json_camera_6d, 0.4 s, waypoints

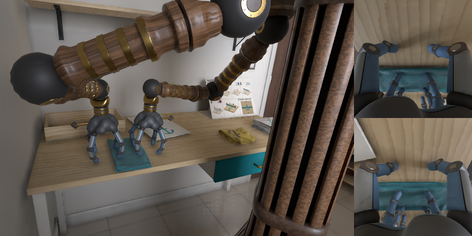R -146 136 1054, -13 95 29, -37 23 -90, 110, tips 0 -64 179, 65 0 179, 0 65 179, -65 0 179. L -313 149 981, -1 94 35, -93 -14 35, 110, tips 0 65 179, 65 0 179, 0 -65 178, -65 0 179. Base. Camera 498, 7 -95 -32
{"right": {"position": [-0.146, 0.136, 1.054], "rotation": [0.920, 0.225, -0.321, -0.370, 0.229, -0.900], "gripper": 0.110, "thumb": [0.000, -0.064, 0.179], "index": [0.065, 0.000, 0.179], "middle": [0.000, 0.065, 0.179], "ring": [-0.065, 0.000, 0.179]}, "left": {"position": [-0.313, 0.149, 0.981], "rotation": [-0.377, 0.319, -0.869, -0.926, -0.135, 0.352], "gripper": 0.110, "thumb": [0.000, 0.065, 0.179], "index": [0.065, 0.000, 0.179], "middle": [0.000, -0.065, 0.178], "ring": [-0.065, 0.000, 0.179]}, "base": [0.000, 0.000, 0.000]}

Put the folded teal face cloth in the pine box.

{"right": {"position": [-0.145, 0.138, 1.055], "rotation": [0.919, 0.225, -0.323, -0.371, 0.220, -0.902], "gripper": 0.110, "thumb": [0.000, -0.065, 0.179], "index": [0.065, 0.000, 0.179], "middle": [0.000, 0.065, 0.179], "ring": [-0.065, 0.000, 0.179]}, "left": {"position": [-0.313, 0.152, 0.982], "rotation": [-0.383, 0.321, -0.866, -0.924, -0.145, 0.355], "gripper": 0.110, "thumb": [0.000, 0.065, 0.179], "index": [0.065, 0.000, 0.179], "middle": [0.000, -0.065, 0.179], "ring": [-0.065, 0.000, 0.179]}, "base": [0.000, 0.000, 0.000]}
